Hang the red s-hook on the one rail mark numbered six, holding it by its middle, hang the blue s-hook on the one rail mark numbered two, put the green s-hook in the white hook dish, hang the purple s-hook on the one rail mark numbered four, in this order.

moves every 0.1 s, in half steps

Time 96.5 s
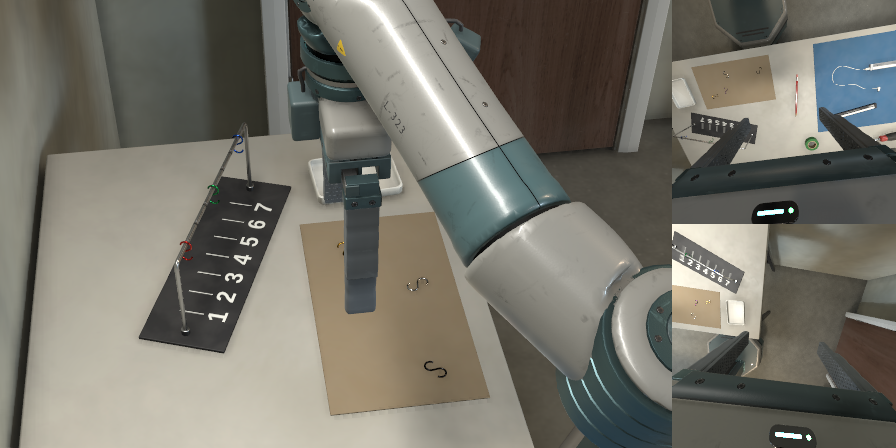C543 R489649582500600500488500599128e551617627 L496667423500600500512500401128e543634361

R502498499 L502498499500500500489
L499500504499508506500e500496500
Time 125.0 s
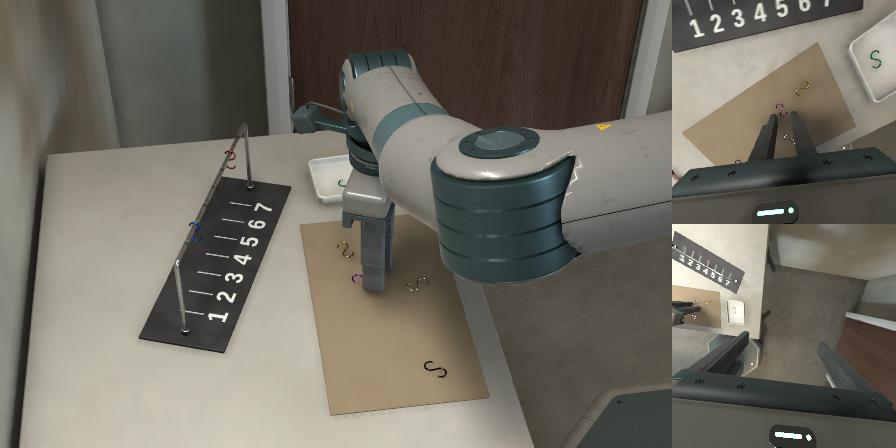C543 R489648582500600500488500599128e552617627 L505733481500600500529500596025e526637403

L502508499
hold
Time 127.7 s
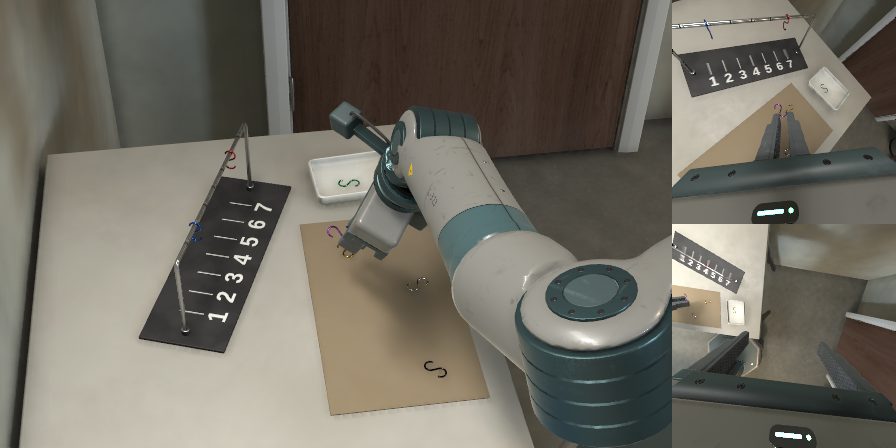C543 R489648582500600500488500599128e552617627 L497717483471581551548467581013e539643369

L441456515554518541500
L439462517550518542500
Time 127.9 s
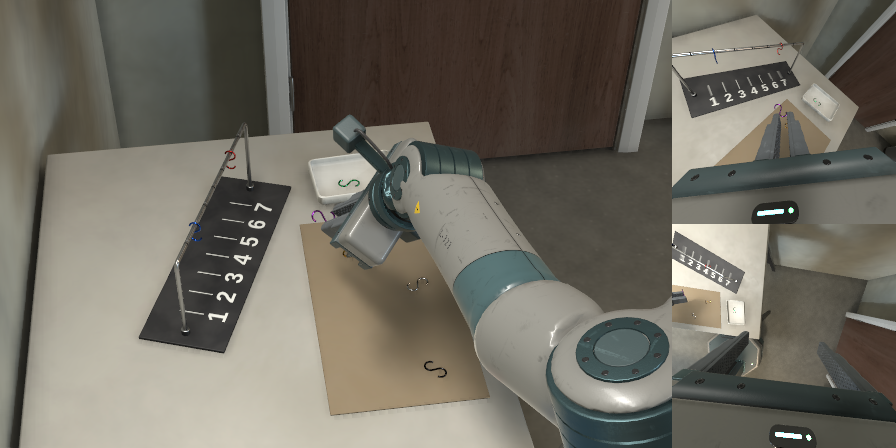C543 R489648582500600500488500599128e552617627 L493714484466572561554462575013e544649363

L435468516545518543500
L434474518540516542500
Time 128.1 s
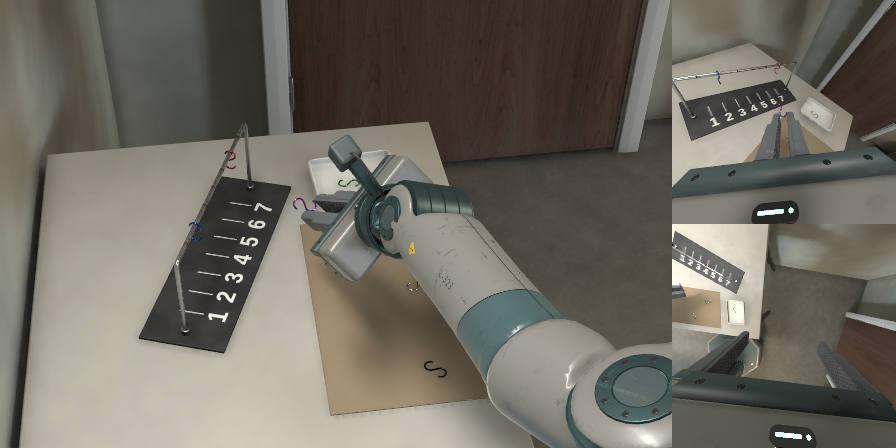C543 R489648582500600500488500599128e552617627 L486711486461555574565459564013e547653361

L432480517536516541500
L434486518530514538500
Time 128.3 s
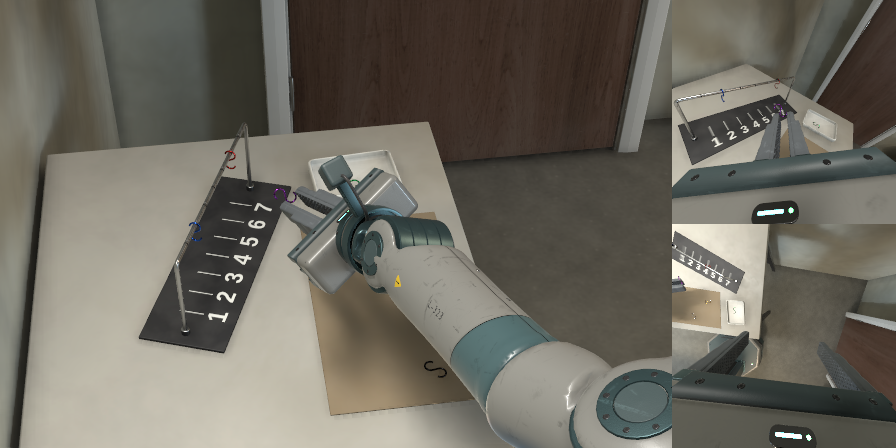C543 R489648582500600500488500599128e552617627 L480709488459542581573461557013e547656361

L439492515525514534500
L448498513520516529500
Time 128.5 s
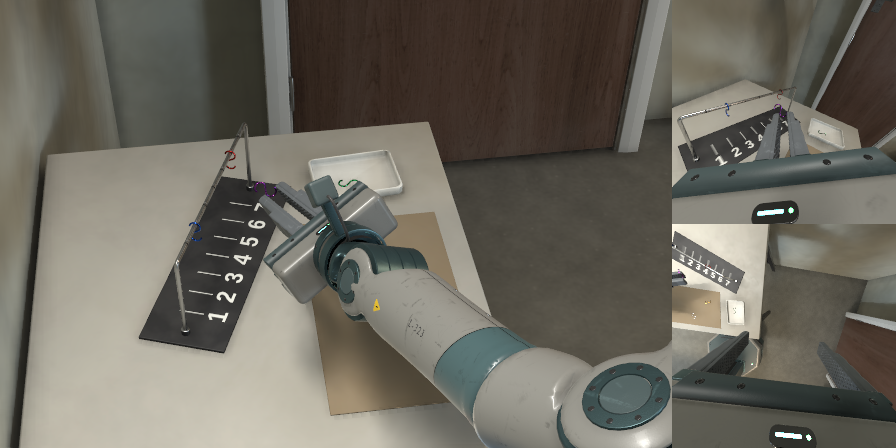C543 R489648582500600500488500599128e552617627 L475708489459531586579465550013e546657364

L457500509515516526500
L470502507512518521500
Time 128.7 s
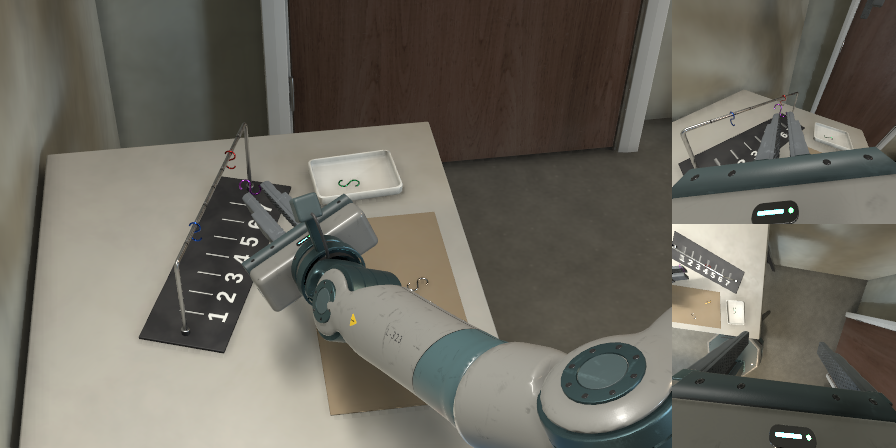C543 R489648582500600500488500599128e552617627 L470709490461523589584469545013e543656368

L483500504508516518500
L492500500
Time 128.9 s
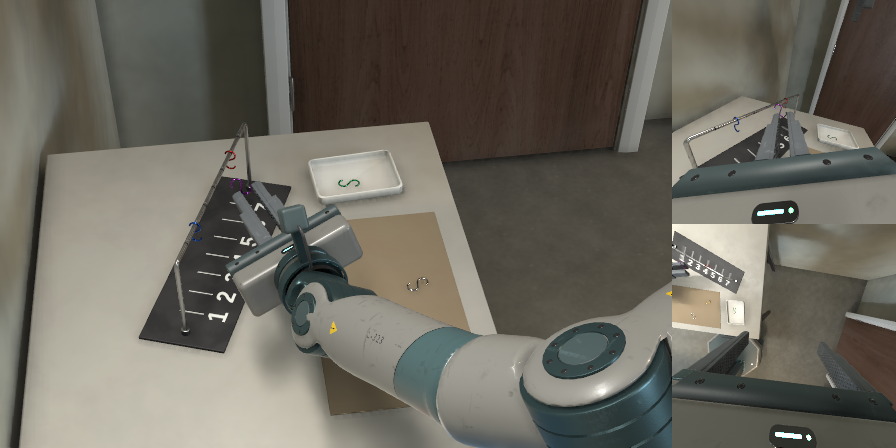C543 R489649582500600500488500599128e552617627 L468709491465519592588473539013e540655371

hold
hold
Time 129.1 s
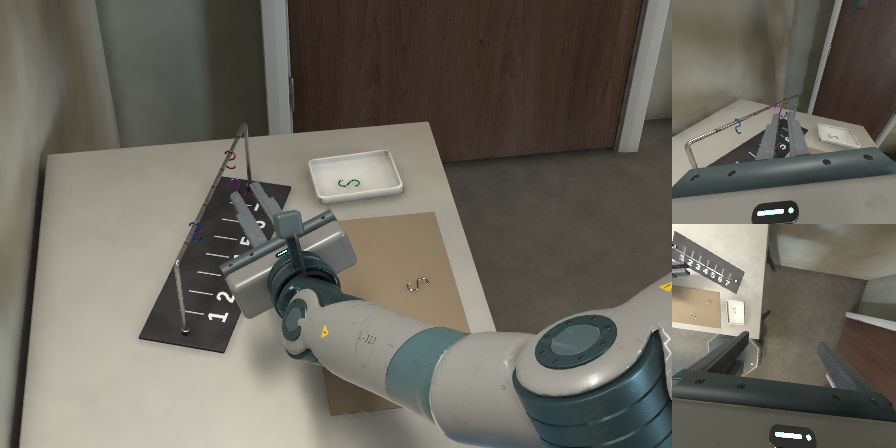C543 R489649582500600500488500599128e552617627 L468709491466517592589475538013e540655372

hold
L500498502
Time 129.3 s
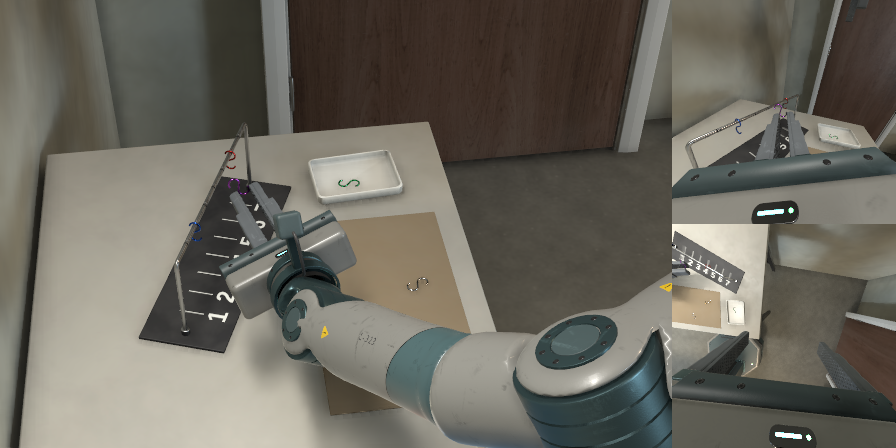C543 R489648582500600500488500599128e552617627 L468709491466517592589475538013e540655372

L495500503
L491500504500502500500
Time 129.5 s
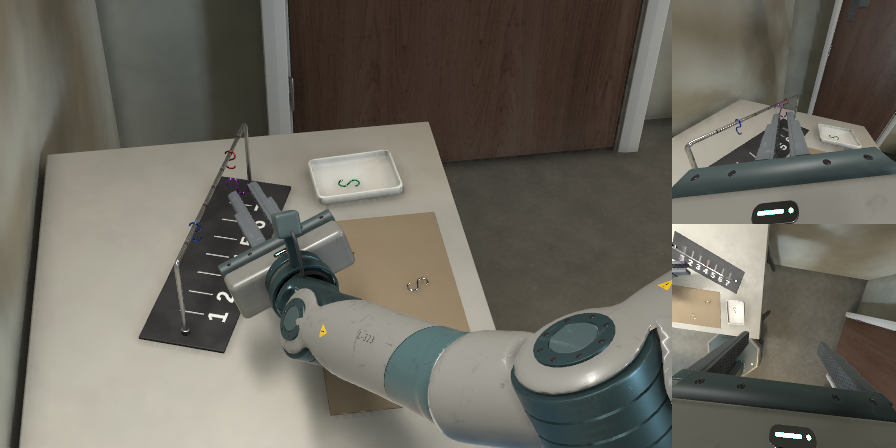C543 R489648582500600500488500599128e552617627 L467709491466518592589475538013e540655373

L489500504
L485500505e484488525
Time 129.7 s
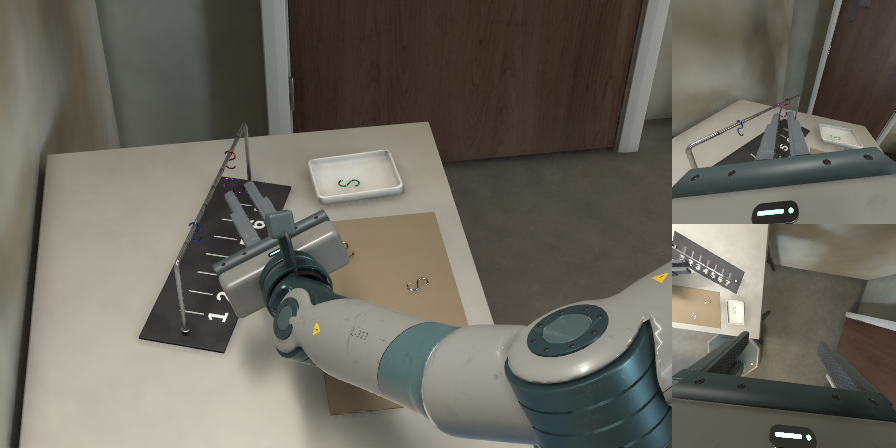C543 R489648582500600500488500599128e552617627 L466709492467518593589475537013e539655374

L483500504
L483500502
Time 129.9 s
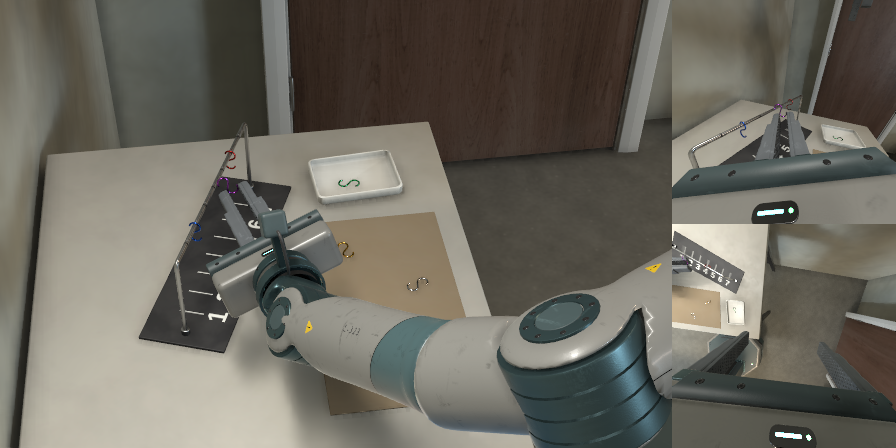C543 R489649582500600500488500599128e552617627 L464710492467518593590475537013e537654376

L487500503
L491500502
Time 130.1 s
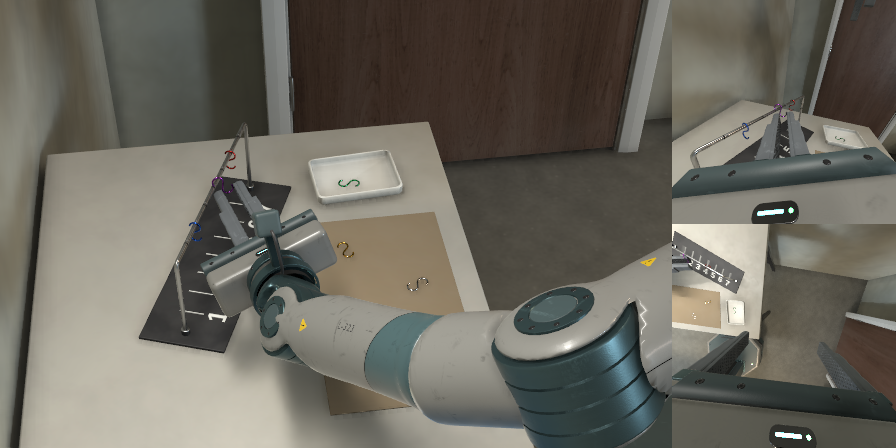C543 R489648582500600500488500599128e552617627 L463710492467518593590475537013e537653377

L494500501
L496504501
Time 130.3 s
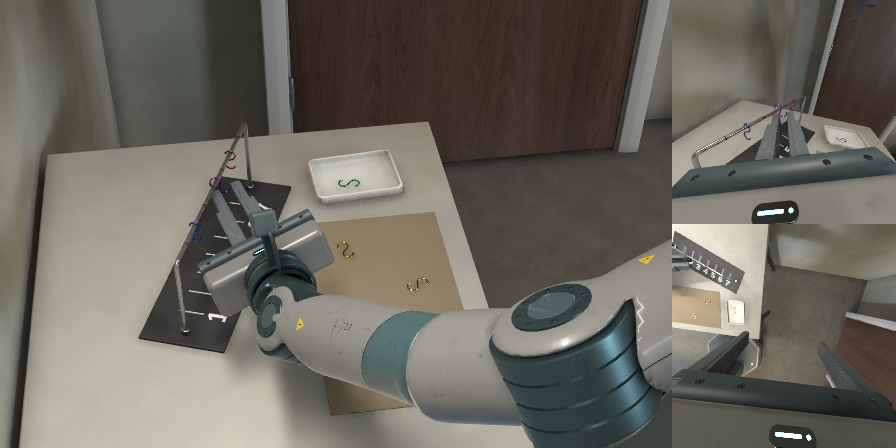C543 R489648582500600500488500599128e552617627 L462710492467518593590475537013e536653378

L498506500
L500508498
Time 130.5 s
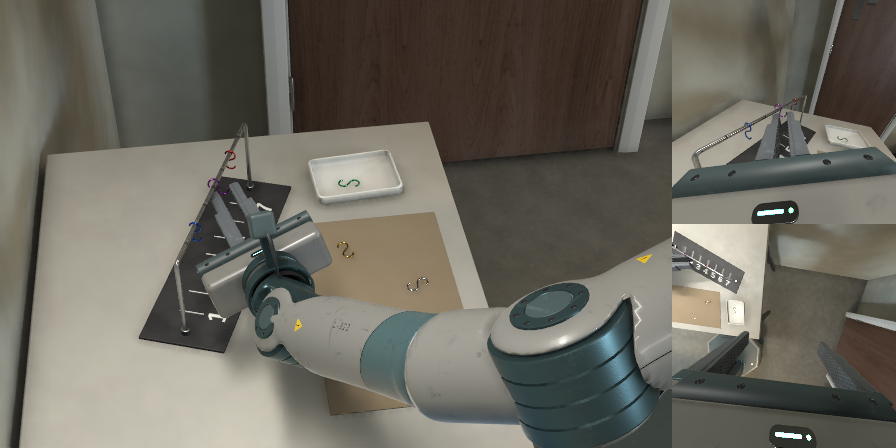C543 R489648582500600500488500599128e552617627 L462711493467518593590475537013e536654379

L502508499
L502506499
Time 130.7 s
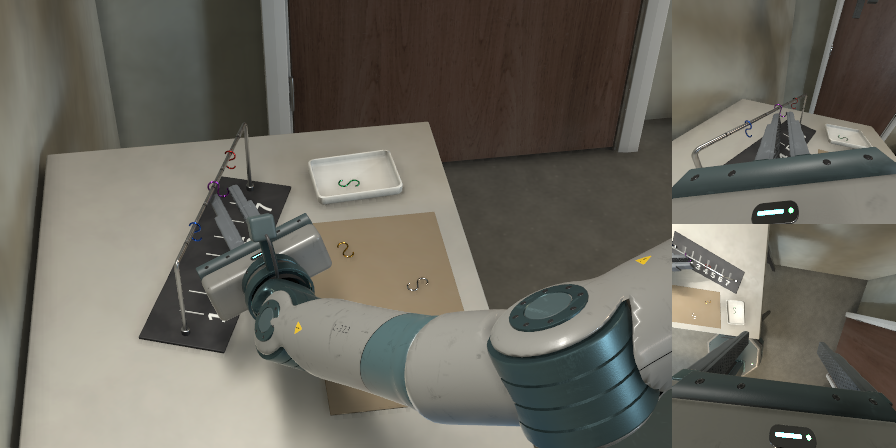C543 R489648582500600500488500599128e552617627 L462712493467518593590475537013e536654379

hold
L502500499
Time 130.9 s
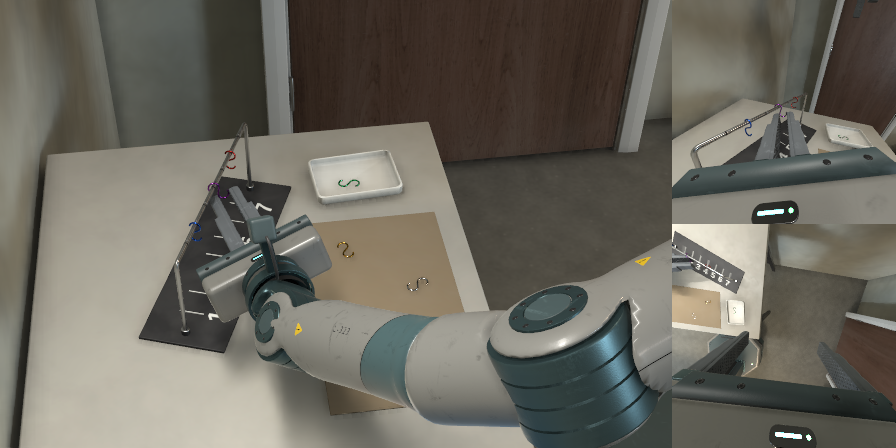C543 R489648582500600500488500599128e552617627 L462712493467518593589475537013e536655379

hold
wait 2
L502498499500500500509
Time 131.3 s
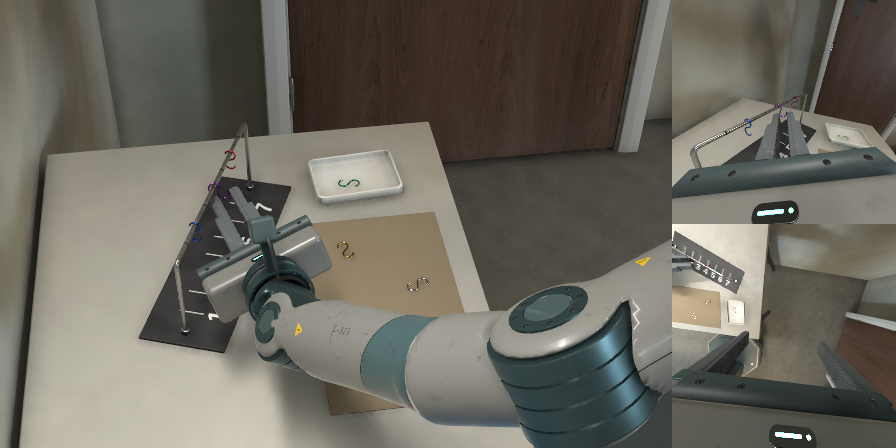C543 R489648582500600500488500599128e552617627 L462712493467518593589475537013e536655379

hold
hold
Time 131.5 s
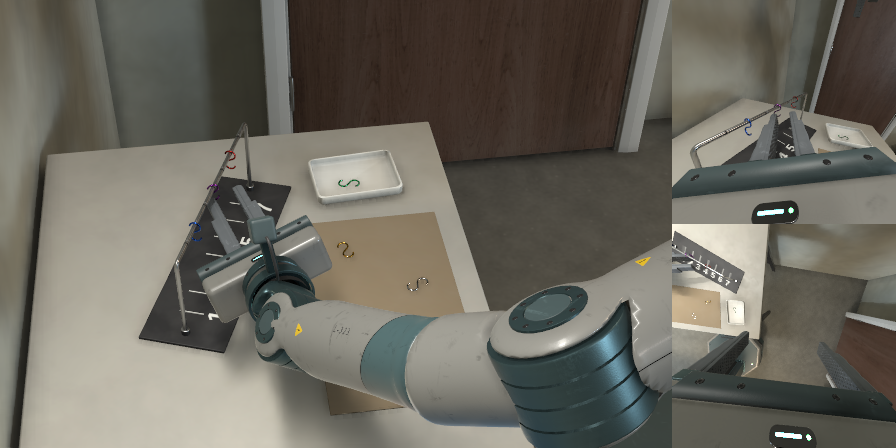C543 R489648582500600500488500599128e552617627 L462712493467518593589475537022e536655379

hold
L503496495
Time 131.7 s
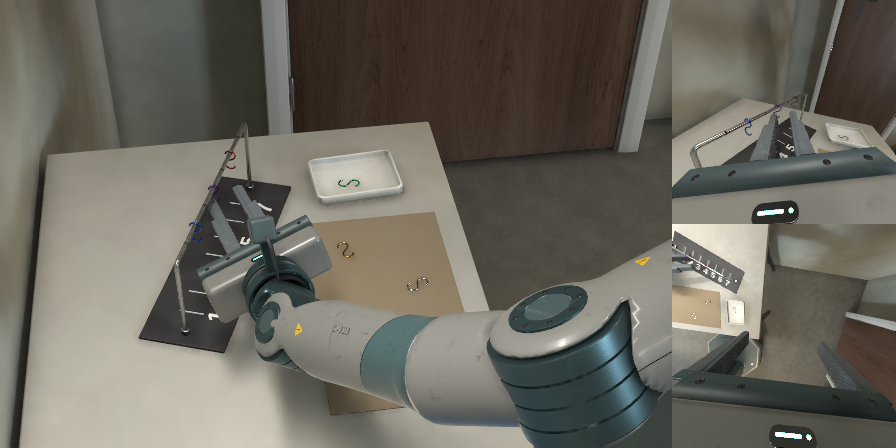C543 R489648582500600500488500599128e552617627 L462712493467518593589475537022e536655379

L506496491
L514494483
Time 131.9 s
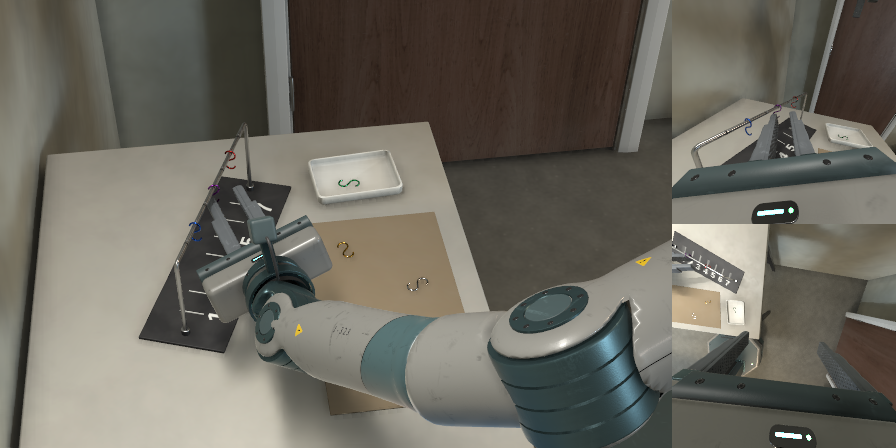C543 R489649582500600500488500599128e552617627 L462712492467518593589475537022e536655379

L526492475
L541484466500500500512
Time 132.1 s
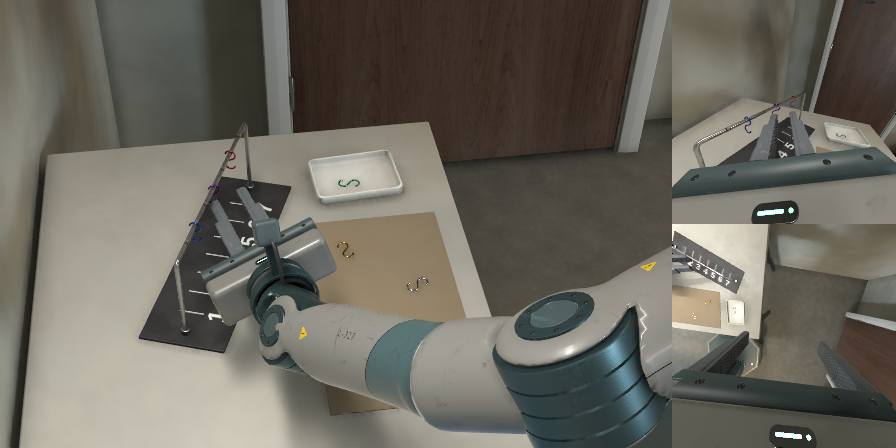C543 R489649582500600500488500599128e552617627 L463712491467518593589475537022e537655376

L557472458
L570458453500500500526e538476425
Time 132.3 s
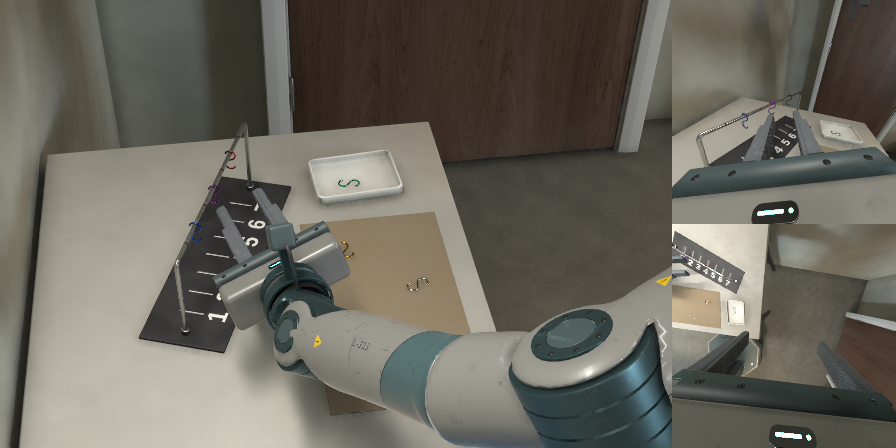C543 R489649582501600500488500599128e552617627 L467710487467518592589475537034e540654371

L583446451e546472416
L580442457502500500520e547472423
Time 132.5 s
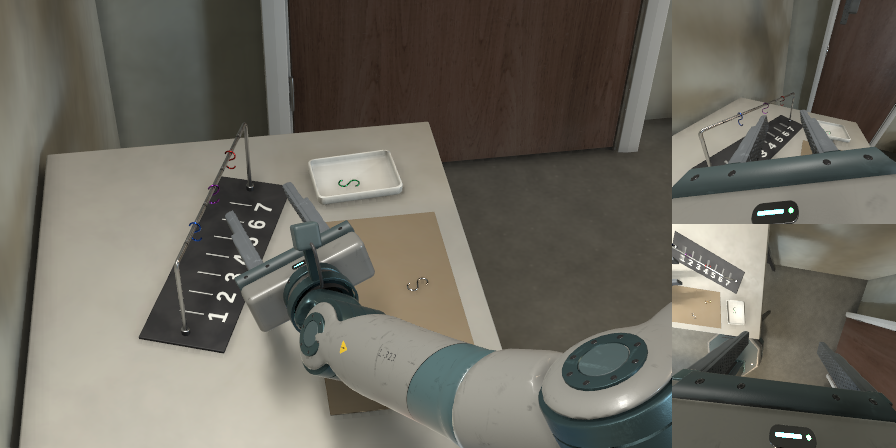C543 R489648582500600500488500599128e552617627 L474706483466518592589475538060e544652363

L570448465e542474436
L549460476e526480461
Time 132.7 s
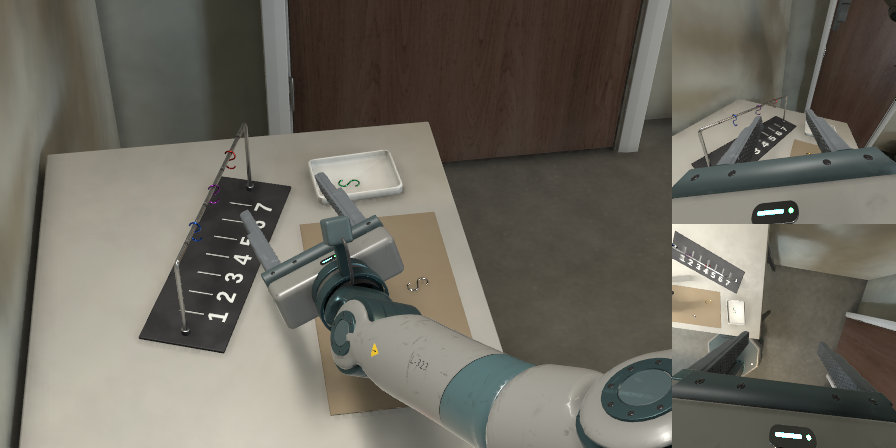C543 R489648582500600500488500599128e552617627 L480701480466518592589475538080e549650357

Le513488480
L511490496500502500500
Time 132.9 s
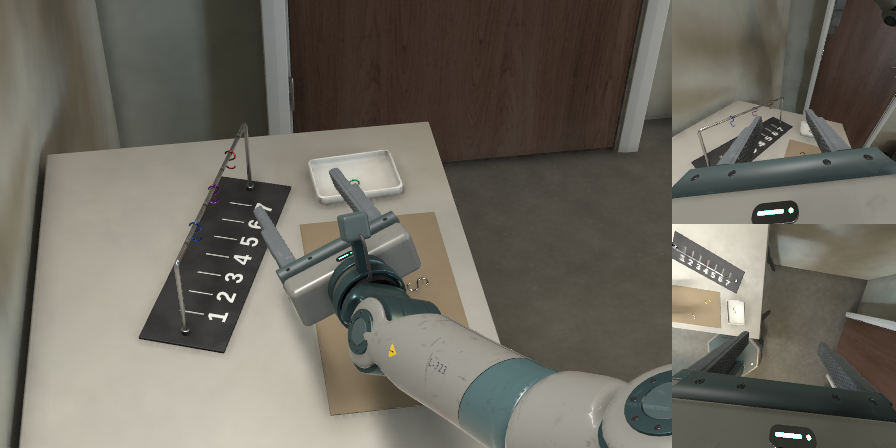C543 R489648582500600500488500599128e552617627 L483699479466518592589475538080e551649354

hold
hold
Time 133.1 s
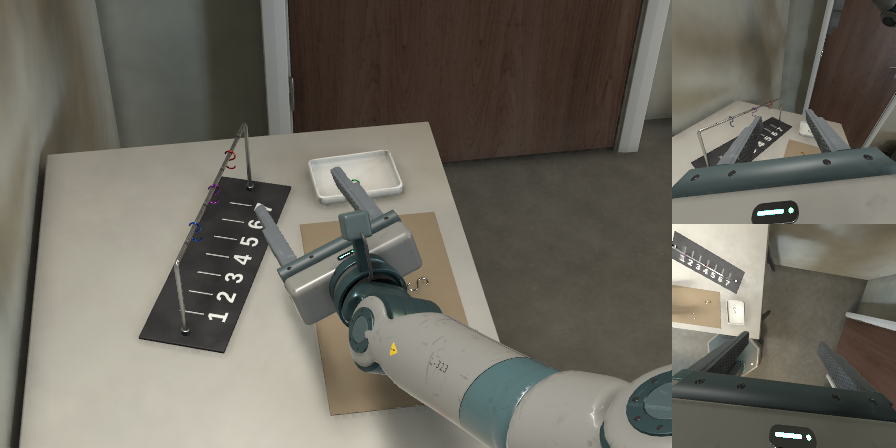C543 R489649582501600500488500599128e551617627 L483699479466518592589475537080e551648354

hold
hold
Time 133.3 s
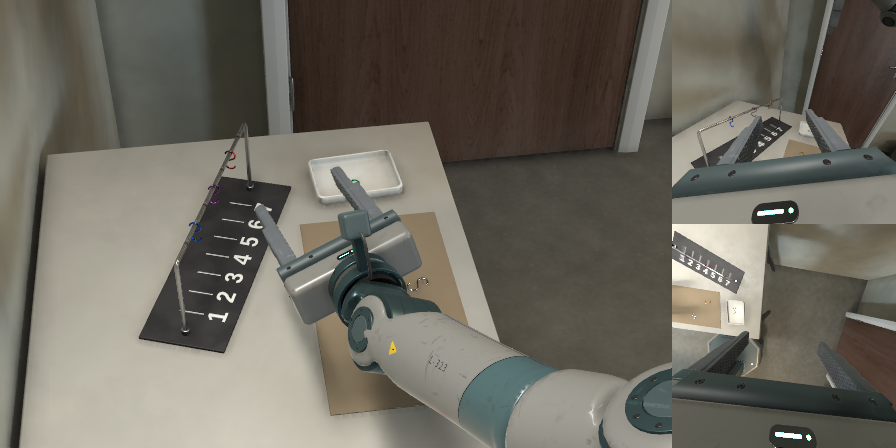C543 R489648582500600500488500599128e551617627 L483699479466518592589475537080e551648354

hold
L502498499
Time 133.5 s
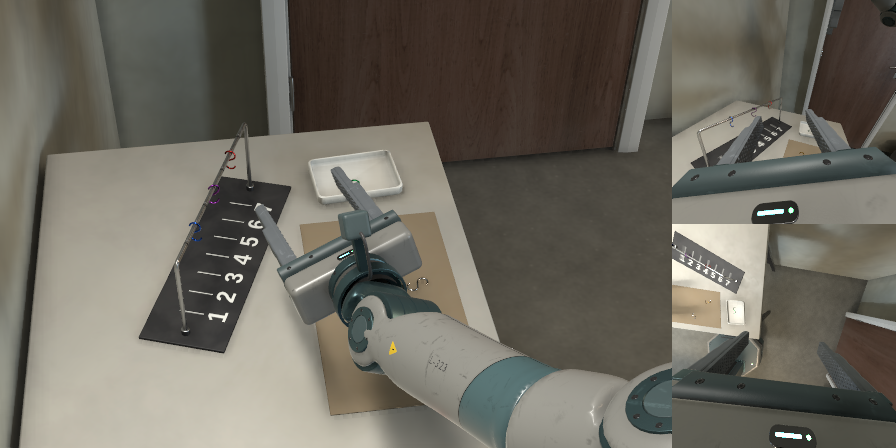C543 R489648582500600500488500599128e551617627 L483699479467518593589475537080e551648354

hold
hold
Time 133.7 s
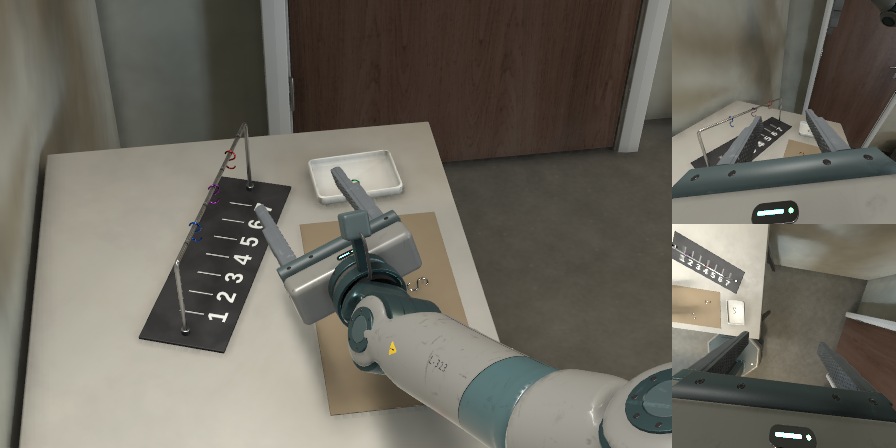C543 R489648582500600500488500599128e552617627 L483699479467518593589475537080e551648354

hold
hold
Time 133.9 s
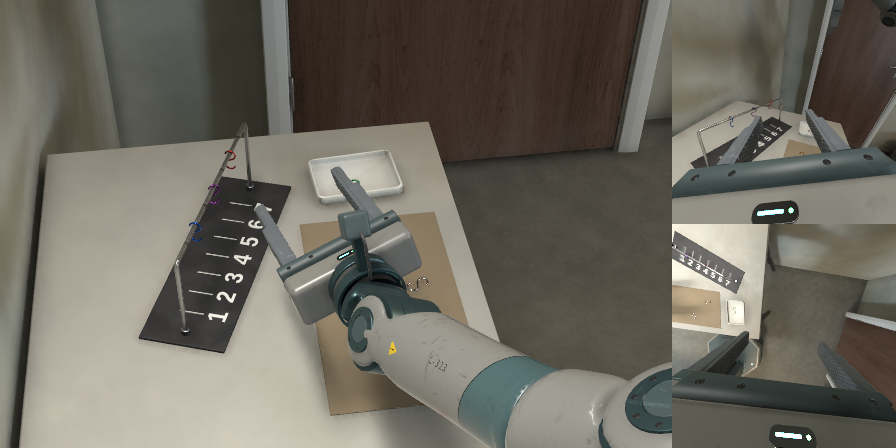C543 R489648582500600500488500599128e552617627 L483699479467518593589475537080e550648354

done
